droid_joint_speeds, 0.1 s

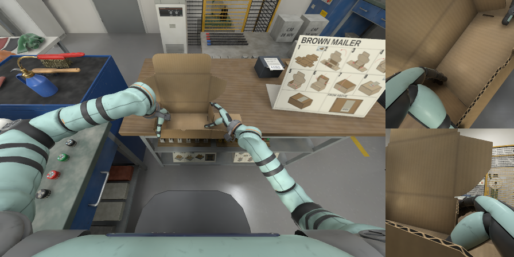R joints 13 25 -22 111 45 -29 40, 492 -70 886, 31 77 -55, 88 -2 47, 81, tips 25 -5 104, 16 99 98, 3 88 105. L joints 59 51 -54 121 90 -106 99, 424 120 899, -31 0 -95, -94 17 31, 81, tips 12 17 99, 18 -96 100, 5 -98 101. Torso joints 242. Base. Head 0 50. Camera 132 0 1353, 53 0 -85, 0 -100 0

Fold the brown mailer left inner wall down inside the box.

[0.00, 0.00, 0.00, 0.01, -0.01, -0.01, 0.01, 0.00, 0.000, 0.000, 0.000, 0.000, 0.000, 0.000, 0.000, 0.000, 0.000, -0.23, 0.15, 0.20, 0.13, -0.17, 0.29, -0.92, 0.00, -0.007, 0.020, -0.010, 0.000, -0.020, 0.000, -0.006, -0.015, -0.012, -0.001, 0.000, 0.000, 0.00, 0.00, 0.00]
